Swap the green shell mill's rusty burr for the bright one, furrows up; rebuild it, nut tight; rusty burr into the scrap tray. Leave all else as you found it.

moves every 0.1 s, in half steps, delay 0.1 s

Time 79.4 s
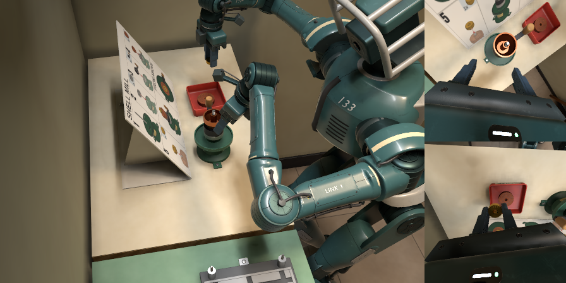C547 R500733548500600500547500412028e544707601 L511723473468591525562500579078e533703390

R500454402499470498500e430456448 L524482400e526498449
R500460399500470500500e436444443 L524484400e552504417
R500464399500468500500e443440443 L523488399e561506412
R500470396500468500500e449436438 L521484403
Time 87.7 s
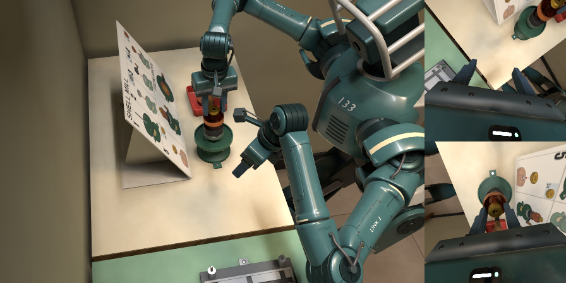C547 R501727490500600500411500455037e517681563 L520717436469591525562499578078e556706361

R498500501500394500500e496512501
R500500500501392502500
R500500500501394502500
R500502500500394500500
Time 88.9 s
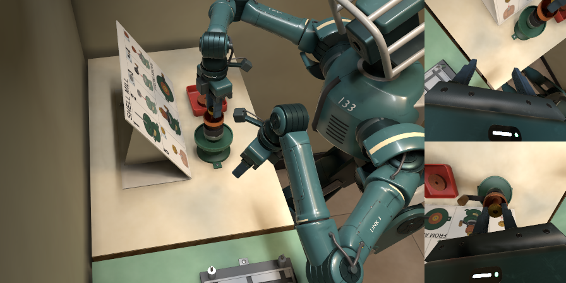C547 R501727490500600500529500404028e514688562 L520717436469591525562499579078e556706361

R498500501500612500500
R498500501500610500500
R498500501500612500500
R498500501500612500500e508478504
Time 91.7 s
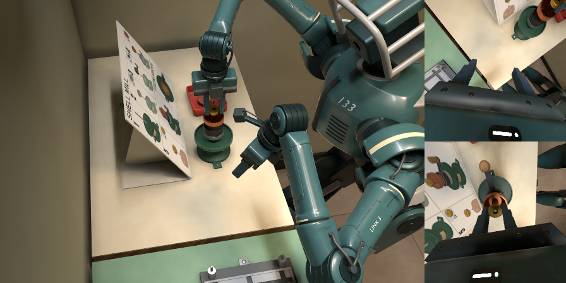C547 R501728490500600500599500513028e526661560 L520717436469591525562499578078e556706361

R500500500500480500500
R500500500500446500500
R500500500501414502500
R500500500500396503500
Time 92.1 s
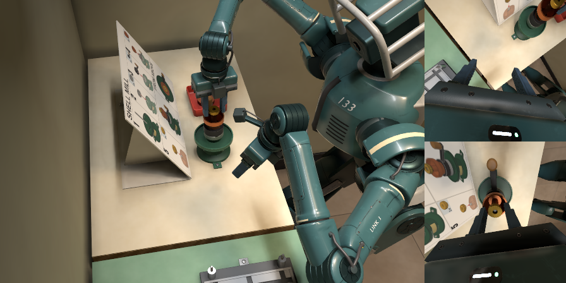C547 R501728490500600500588500548038e524664561 L520717436469591525562499578078e556706361

R500500500500394500500
R500500500500394500500e491520505
R500500500501394502500
R500500500501394502500
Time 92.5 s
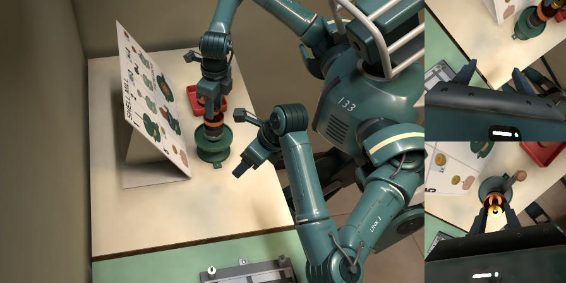C547 R501728490500600500529500596038e522669562 L520717436469591525562499578078e556706361

R500500500500394500500
R500500500500392500500
R500502500501392502500e491518502
R500502500501394502500
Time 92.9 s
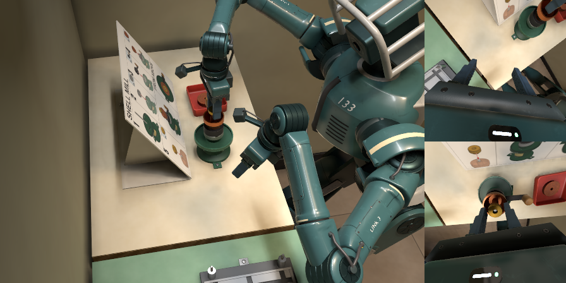C547 R501728490500600500453500588038e520674563 L520717436469591525562500578078e556706361

R500500500500394500500
R500500500500394500500
R498500501501394502500e494514499
R500500500501394502500
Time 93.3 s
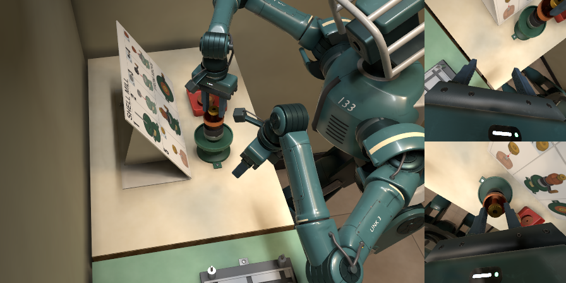C547 R501728490500600500405500531038e518678563 L520717436469591525562499578078e556706361

R500500500500394500500
R500500500502394499500
R500500500501394502500
R500500500501394502500e496510498
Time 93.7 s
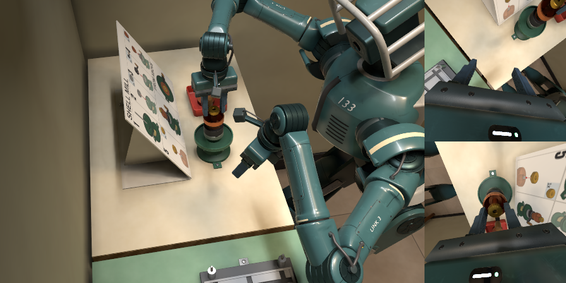C547 R501728490500600500411500455038e516682563 L520717436469591525562499579078e556706361

R500500500500394500500
R500500500500392500500
R500500500500392500500
R500500500501392502500
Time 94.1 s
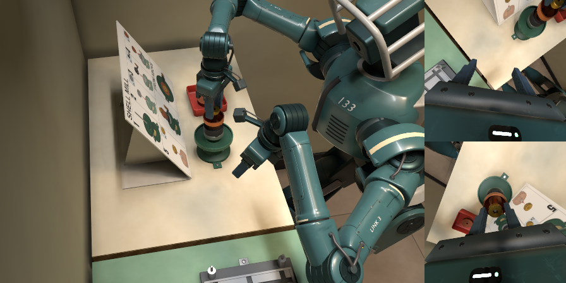C547 R501728490500600499467499405038e515685563 L520717436469591525562499578078e556706361

R500500500501392502500e496512498
R500502500501392502500
R500500500501400502476
R500500500502432499500
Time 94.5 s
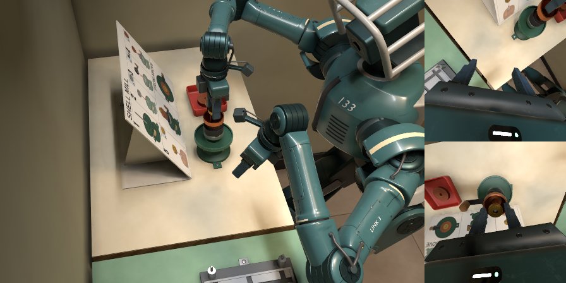C547 R501728490500600500542500409038e514688563 L520717436469591525562500578078e556706361

R500500500502472499500
R500500500500534500500e503490500
R500500500500582500500
R500502500500604500500
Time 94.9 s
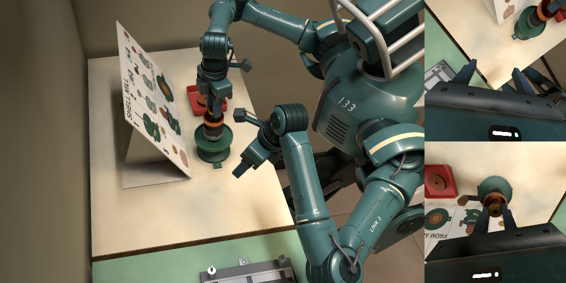C547 R501728490500600500528500404027e515687562 L520717436469591525562499578078e556706361

R500502500500610500500
R500502500499610498500e506482505
R500502500499610498500
R500502500500608500500
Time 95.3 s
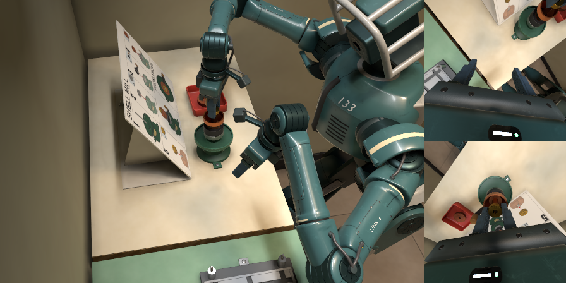C547 R501728490500600500451500413027e516684563 L520717436469591525562500578078e556706361

R500502500500608500500
R500502500497610500500
R500502500497610500500e508480504
R500502500499608498500
